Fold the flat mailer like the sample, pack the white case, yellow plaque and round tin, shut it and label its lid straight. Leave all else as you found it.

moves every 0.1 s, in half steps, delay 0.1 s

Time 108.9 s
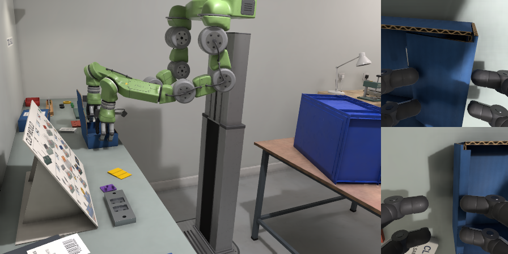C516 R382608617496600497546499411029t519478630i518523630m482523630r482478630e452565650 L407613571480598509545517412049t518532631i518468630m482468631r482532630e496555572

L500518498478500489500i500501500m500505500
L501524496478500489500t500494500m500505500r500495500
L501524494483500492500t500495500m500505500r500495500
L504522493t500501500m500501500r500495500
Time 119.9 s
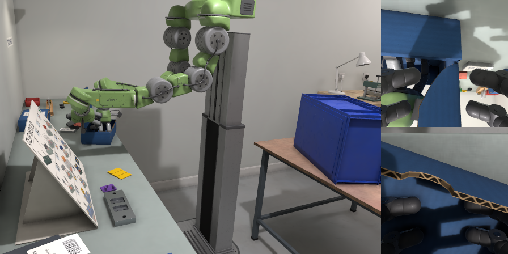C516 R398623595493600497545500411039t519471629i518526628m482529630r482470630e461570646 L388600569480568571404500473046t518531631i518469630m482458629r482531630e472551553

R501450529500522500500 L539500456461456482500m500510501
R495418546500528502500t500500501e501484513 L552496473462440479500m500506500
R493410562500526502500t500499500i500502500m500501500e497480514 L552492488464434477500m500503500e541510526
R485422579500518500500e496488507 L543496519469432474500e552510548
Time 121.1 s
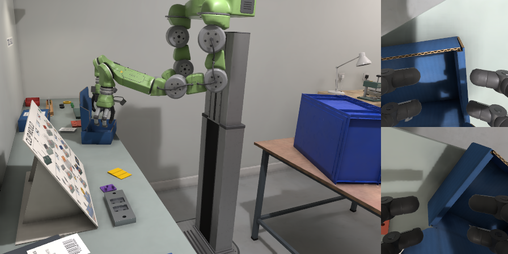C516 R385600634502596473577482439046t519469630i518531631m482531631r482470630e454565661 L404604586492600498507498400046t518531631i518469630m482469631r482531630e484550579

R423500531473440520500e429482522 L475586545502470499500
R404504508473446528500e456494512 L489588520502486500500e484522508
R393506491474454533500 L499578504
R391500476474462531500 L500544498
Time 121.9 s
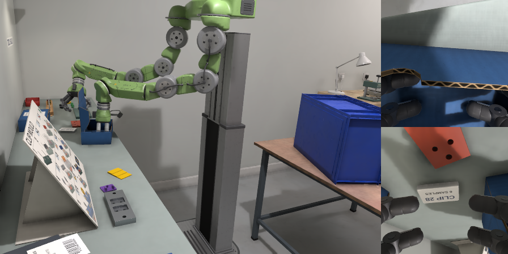C516 R350601630504582442600499505046t519469630i518531631m482531631r482470630e424555664 L399623595494600497526499403046t518532630i518470629m482469630r482531630e478553582

R538502472496492501500
R549500500496494501500 Lt500499502i500498504
R551500508496494501500
R550500506496492499500
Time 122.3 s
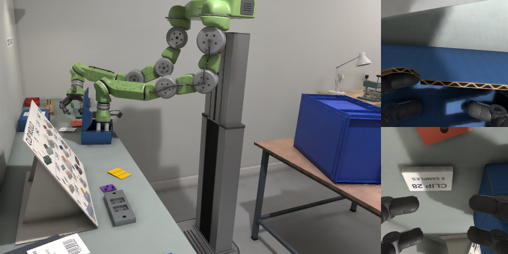C516 R357602625507579440599501512046t519469630i518531631m482530631r482470630e431560664 L399623595494600498526500403046t518531630i518470629m482469630r482531630e478553582

R549500502499490498500 Lt500499502i500498504
R546500497498490500500 L505514497500498502500
R543500492496490499500 Li500497504
R531500491496492499500m500507501 Li500496505
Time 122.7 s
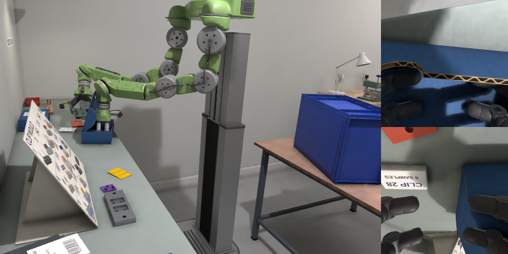C516 R367602626511578439598501519046t519469630i518531631m482526629r482470630e437562664 L399623596494600498526500403043t518530630i518472629m482469630r482531630e478553582

Rm500508502 Lt500500502i500494505
Rm500508502 Li500492505
R504500493m500508502 Li500491505
Rm500508502 L505514495500500500500t500502502i500491505
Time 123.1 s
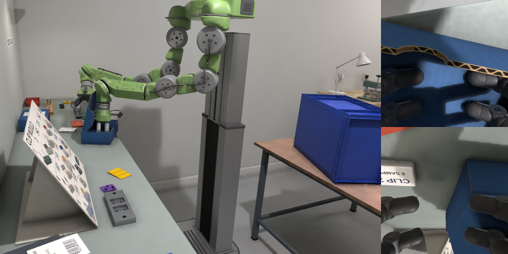C516 R369601625513577438598501522046t519469630i518531631m482529630r482470630e438562664 L399623595494600498526500404041t518529630i518473630m482469630r482531630e478553582

R509498488498498500500t500506500i500495500m500497501r500505500 Li500490505
R520494478490494498500 Li500490505
R524494467482492496500t500505500i500495500 Lt500502502i500489505
R524494460479496495500t500503500i500495500m500495500r500504500 Li500489505
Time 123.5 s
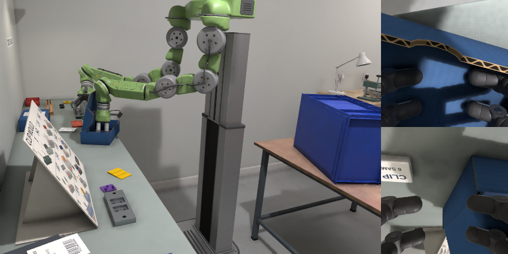C516 R372601623517574435597500525037t519474630i518527630m482526630r482473630e438563664 L399623595494600498526500403043t518530631i518471630m482469630r482531630e478553582

R519492455479500495500i500495500m500496500r500504500 Lt500502502i500489505
R515492454477502492500t500502500i500495500m500497501r500504501 Li500489505
R509494453477502492500t500502500i500495500m500497501r500504500 Li500488505
R504496456481502495500t500503500i500495500m500496501r500505500
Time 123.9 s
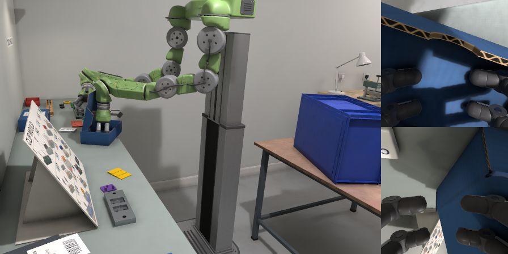C516 R375598615522561424596500527029t519477630i518522630m482518630r482478630e438563663 L399623595494600498526500403045t519531631i518470630m482469630r482531630e478553582

R503498462484504498500t500504500i500495500m500496500r500505500 Li500488505
R501500469488504499500t500504500i500495500m500496500r500505500
R501502478492504498500t500504500i500496500m500495500r500505500 Li500488505
R502502484496504499500t500504500i500495500r500505500
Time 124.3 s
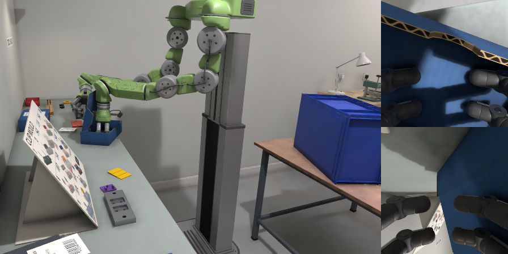C516 R375597609524552418596500528018t519481630i518515630m482513630r482483630e437563662 L399623595494600498526500403045t519531631i518470630m482469630r482531630e478553582

R503502488t500504500i500496500m500495500r500505500
Rt500504500i500496500m500495500r500505500 Li500488505
Rt500504500i500496500m500495500r500505500
Rt500505500i500496500m500496500r500505500 Li500488505
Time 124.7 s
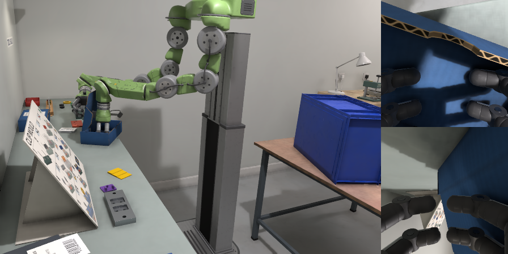C516 R375597607524552418596500528007t519486631i518509630m482508630r482489630e437564662 L399623595494600498526500403045t519531631i518469630m482469630r482531630e478553582

Rt500505500i500496500m500497500r500505500 Lt499502502
Rt500505500i500497501r500505500
Rt500505500
R494500499t500495500i500510500m500509499r500493499 Li500488505
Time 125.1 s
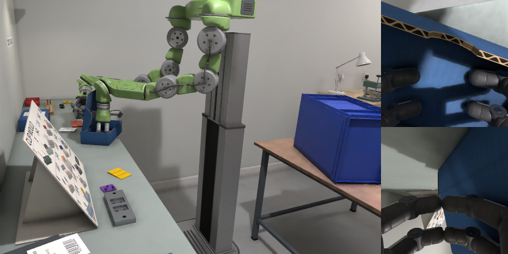C516 R375597607523551417596500527000t519491631i518505631m482506631r482493632e437564662 L399623595494600498526500403045t518530631i518469630m482469630r482531630e478553582

R483500502t500488500i500515500m500517499r500487499
R466500504506502501500t500483500i500519499m500525498r500482499
R449500508516502504500t500483500i500519500m500529497r500481500 Lt500503502i500488506
R436500509523502508500t500488500i500513500m500524497
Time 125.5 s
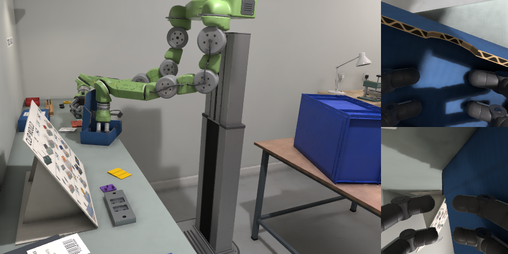C516 R370597608522554419596500526027t519478631i518521631m482524630r482479631e431561662 L399623595494600498526500403046t518530631i518469630m482469630r482531630e478553582

R432504510529504509500m500507500
R434508511531504509500m500496502 L504510499t501503501
R434508511531504507500m500492503 L504498499
R436508509531504507500m500494502 L504484501498504500500
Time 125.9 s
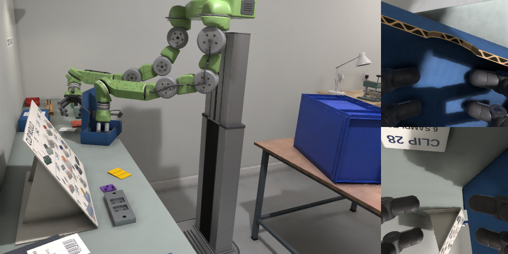C516 R355599610518570431597500525046t519469631i518531631m482536630r482469631e420552659 L399622595494600499526500403049t518532631i518467632m482469630r482531630e479553582

R442508511529504509500 L507470506499512498500t500498500i500501500m500503500r500497500
R459504509523504508500t500500499m500498500 L508460508501520496500t500495499i500513495m500506499r500494499
R485498505 L512460509501526496500t500493498i500519493m500509497r500490497
L514466512499530494500t500500499i500502497m500498500r500502500
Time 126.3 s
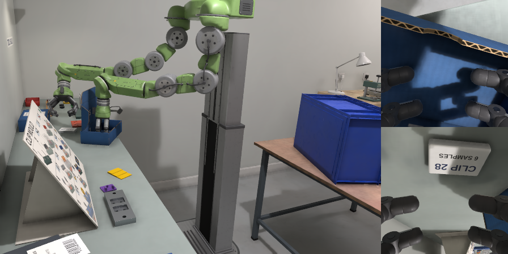C516 R344601612514581443597499523046t519469631i518531631m482531631r482469631e413545656 L399616596496600499516500401045t519530631i518469632m482473630r482527630e479550582

R504498499 L511474513500530492500t500501500i500498500m500496501r500504501
L508482510501524494500t500503501i500495501m500494502r500506502
L503492503r500503501
Lt500501500
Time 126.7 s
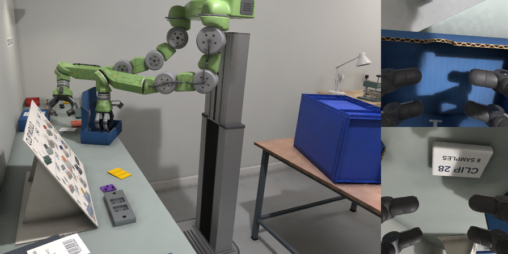C516 R344601612513582444597500522046t519469630i518531631m482531631r482469631e413545656 L402612599500600500497500400044t519530631i518470630m482470630r482530630e477548583

L502498499500500500500
hold
hold
R506496499
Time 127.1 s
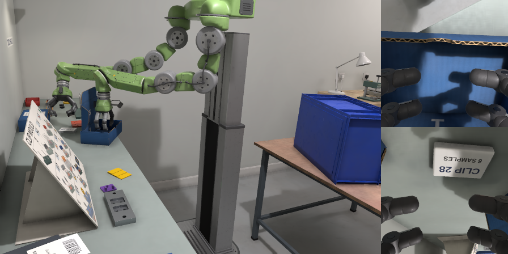C516 R344601612513582444597500522046t519469630i518531631m482531631r482469631e413545656 L401611599500600500497500400045t519531631i518470630m482469631r482530631e477548583

R507496498 L506498499
hold
R506498499
hold
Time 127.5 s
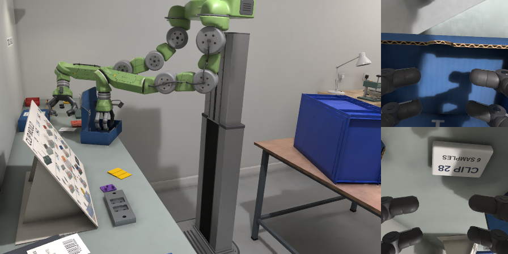C516 R344601612513582444597500522046t519469630i518531631m482531631r482469631e413545656 L402611599500600500497500400045t519531631i518470630m482469631r482530631e478548583

R504498499
Lt500502501i500497502m500497502r500503502
Lt500506507i500491510m500491510r500509510
Lt500512514i500487515m500487515r500513515
Lt500516513i500488511m500488511r500512511
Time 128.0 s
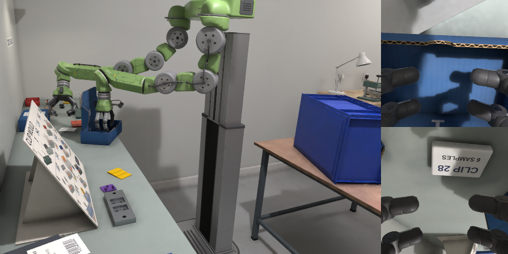C516 R344601612513582444597500522046t519469630i518531631m482531631r482469631e413545656 L402611599500600500497500400056t519535635i518463637m482463637r482537637e478548583

Lt500518508i500483506m500484506r500517506
Lt500518503i500482503m500482503r500518503
Lt500519500i500480501m500480501r500520501
Lt500517500i500482500m500481500r500518500
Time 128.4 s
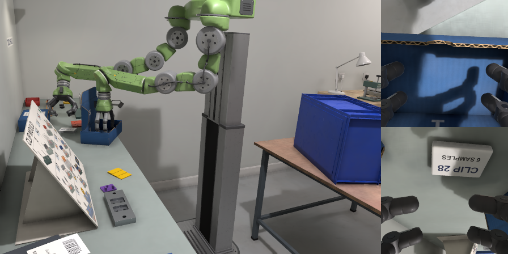C516 R344601612513582444597500522046t519469630i518531631m482531631r482469631e413545656 L402611599500600500497500400100t519558647i518442647m482442647r482558647e478548583

Lt500510501i500487500m500487500r500513500
Lt499504501m500493500r500507500
Lt499503499r500502500
hold
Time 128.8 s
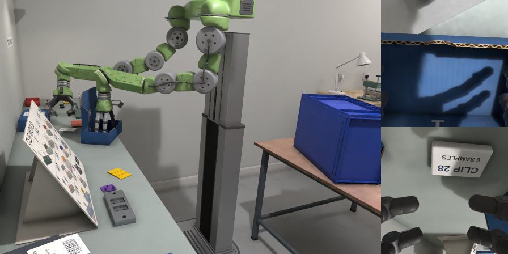C516 R344601612513582444597500522046t519469630i518531631m482531631r482469631e413545656 L402611599500600500497500400126t518571648i518426647m482426647r482574647e478548583

Re498482500 L502504499e494490499
L502516500e494494501
L500526500e492504500
Re496500499 L502532500e494514501
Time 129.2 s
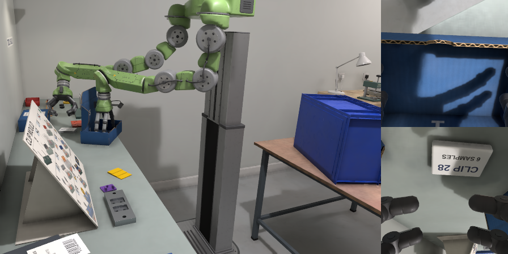C516 R344601612513582444597500522046t519469630i518531631m482531631r482469631e413544656 L402614599500600500497500400126t518574646i518426647m482426647r482574647e477548583

L500524502
L502520500
L502514500
L502508499
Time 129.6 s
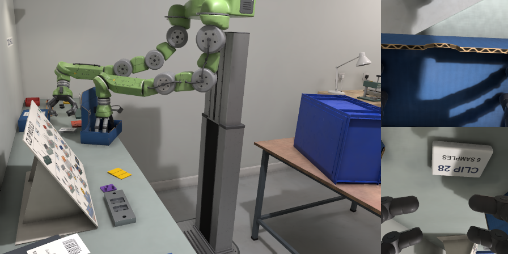C516 R344601612513582444597500522046t519469630i518531631m482531631r482469631e413544656 L401619599500600500497500400126t518574646i518426647m482426647r482574647e477549584

L503506497
L503506495500494500500
L504506491500486500500m500501500
L504506484500478500500i500501500
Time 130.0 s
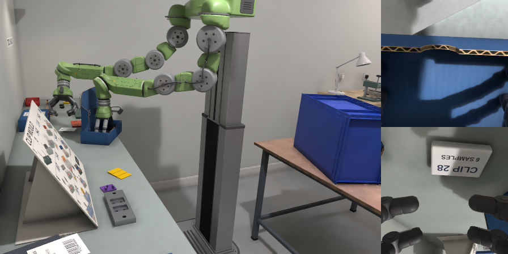C516 R344601612513582444597500522046t519469630i518531631m482531631r482469631e413543656 L401619599500600500499500400126t518574646i518425647m482425646r482574647e477549583

L503506480500474500500t501500501
L504506476500468498500
L504506474500466498500m500502501
L504506474500466500500
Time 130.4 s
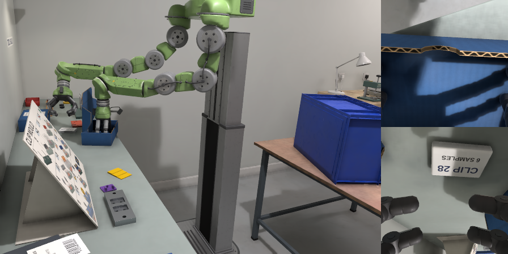C516 R344601612513582444597500522046t519469630i518531631m482531631r482469631e413544656 L400619595500600500518500402126t518574647i518425646m482425646r482574647e477549582

L506506477500466500500i500501500
L505506479500468498500
L505506481500474498500
L504506484500482500500i500502501m500502501
